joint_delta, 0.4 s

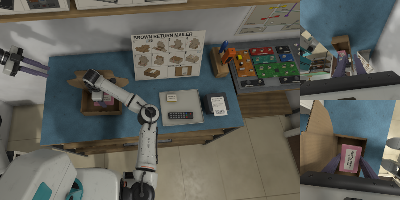R joints 84 9 -77 70 -100 100 -31, 525 -27 115, 0 -1 -100, -100 0 0, 74. L joints 99 28 -81 22 -53 104 -84, 615 235 276, -2 -71 -71, 100 -1 -3, 30. Torso joints 377. Base. Camera 122 -265 1141, 35 -2 -94, -3 -100 1

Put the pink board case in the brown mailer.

R493505499504496492499492 B500500500
